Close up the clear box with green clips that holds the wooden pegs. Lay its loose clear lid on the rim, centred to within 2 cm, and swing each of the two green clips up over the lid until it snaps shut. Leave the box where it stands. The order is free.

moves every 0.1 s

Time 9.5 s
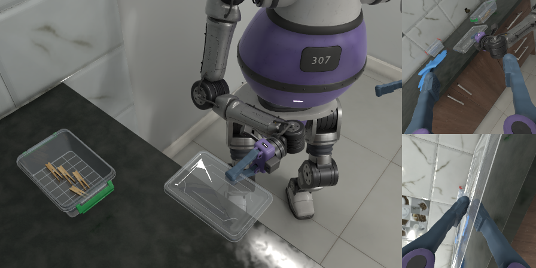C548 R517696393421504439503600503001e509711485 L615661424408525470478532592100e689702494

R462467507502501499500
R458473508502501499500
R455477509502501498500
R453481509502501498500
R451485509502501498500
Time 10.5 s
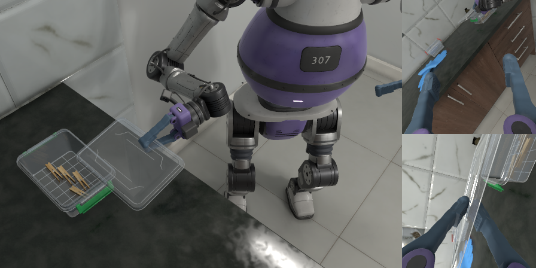C548 R465679403420515442510599511001e474699500 L615661424408525470479532592100e689702494

R449498510502501498500
R449500510502501499500
R450502510502501499500
R450503510502501498500
R451504510502501498500
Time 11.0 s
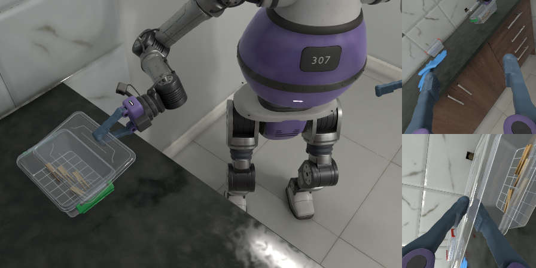C548 R439679408420519443514598514001e462689514 L615661424408525470478532592100e689702494

R454505509
R461506508
R474505506
R489503503
hold
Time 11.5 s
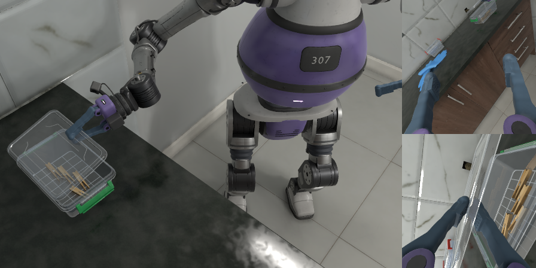C548 R422682411420521444514598515001e460686521 L614661424408525470478532592100e689702494

R500500500
hold
R500506500e499499500
R500516499
R499521499
R500517500
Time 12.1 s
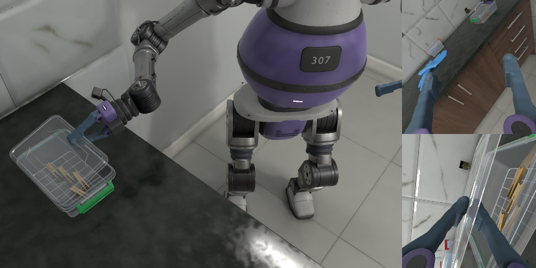C548 R421688411420520444514598515001e461687522 L615661424408525470478532592100e689702494

R501512500
R500509500
R501506500
R504503501501500500500
R506501501
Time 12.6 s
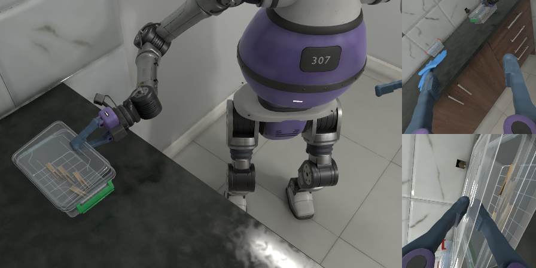C548 R422692411420520444514598515001e463689522 L614661424408525470478532592100e689702494

R506500501
R504500500
R502500500
hold
hold
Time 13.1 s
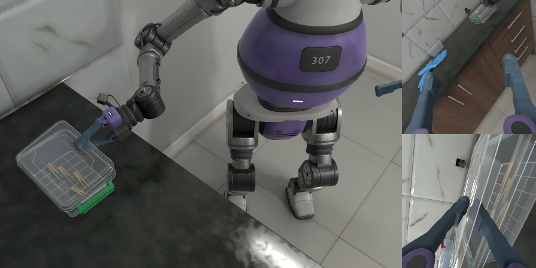C548 R424692412420521444514598516001e463689522 L615661424408525470478532592100e689702494

R500500500500500500514
hold
hold
hold
R500500500501500499500
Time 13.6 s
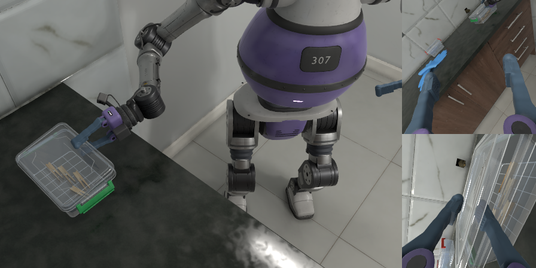C548 R424692412420521444514598516020e463689522 L615661424408525470478532592100e689702494

R501499501505500496500
R502498502509500492500
R503499503511500490500
R503500503512500489500
R503501503512500488500
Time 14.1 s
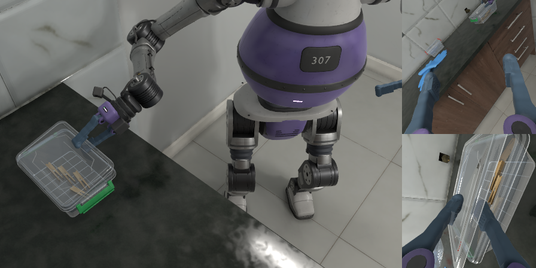C548 R425692413425544450530589533020e458684519 L615661424408525470478532592100e689702494

R503501504513500488500
R503502504513500489500
R503501503512501489500
R504501503512500488500
R506501506512500489500
